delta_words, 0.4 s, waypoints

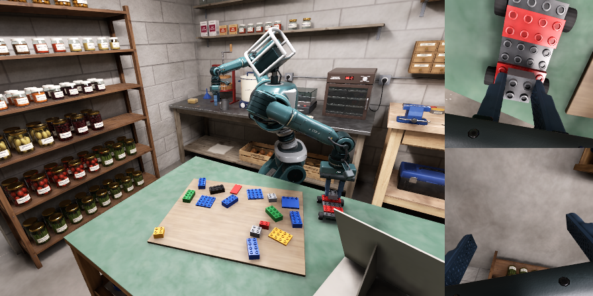R -55 379 1633, 0 100 0, -13 0 -99, 110. L 390 532 719, 0 100 1, -95 0 30, 30. Base. Camera 597, -2 41 91, 100 5 0

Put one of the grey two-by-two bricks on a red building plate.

R right 0 L left 3 down 5 away 1 tipaway 0 close 10 B500500500
